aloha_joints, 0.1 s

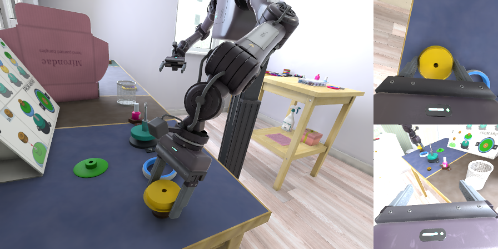R joints 1 66 -50 122 -14 13 -144, 338 -45 1023, 27 90 -34, 95 -31 -7, 110. L joints 12 59 -4 38 -50 -15 -121, 409 718 880, 31 17 -94, 47 -88 0, 79. Torso joints 886. Base. Camera 446 1011 1173, -20 -90 -40, -98 16 12
[0.206, 1.032, -0.076, 0.655, -0.877, -0.259, -2.109, 0.72, 0.024, 1.153, -0.871, 2.127, -0.244, 0.218, -2.509, 1.00, 0.886, 0.000, 0.000, 0.000]

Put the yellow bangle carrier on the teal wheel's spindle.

[0.089, 1.064, 0.031, 0.805, -0.929, -0.301, -2.031, 0.67, 0.023, 1.154, -0.871, 2.127, -0.243, 0.219, -2.509, 1.00, 0.885, 0.000, 0.000, 0.000]
